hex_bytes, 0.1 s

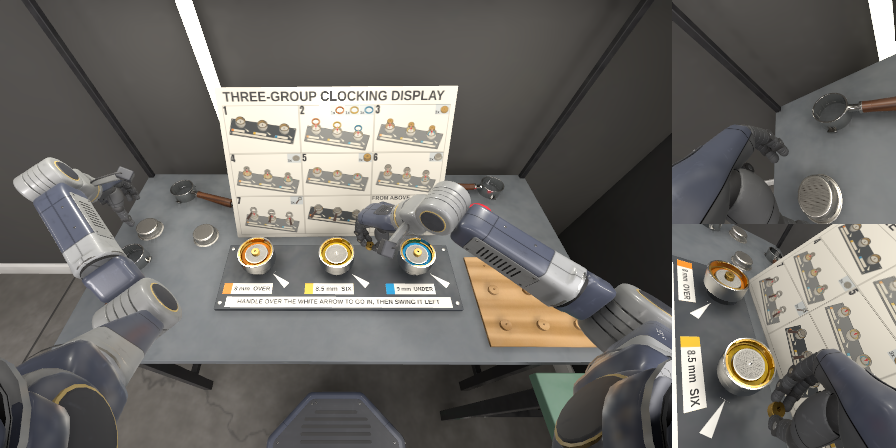R 80 557 361, 0 100 0, -72 0 70, 10, tips 15 32 124, 24 58 125, 6 56 125, -10 43 56, -22 42 51. L -534 568 475, 0 100 0, 34 0 -94, 75, tips 15 -2 124, 24 -92 125, 6 -92 125, -10 -40 66, -21 -40 59. Base. Head 0 53. Camera 658, 0 80 60, 100 0 0

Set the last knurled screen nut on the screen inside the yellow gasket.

8898BC8168047DD747FFF8008008008008008008008008008008008008008008007FC7FE803800800800389800800800800800800800800800800800800800800800800800800800800
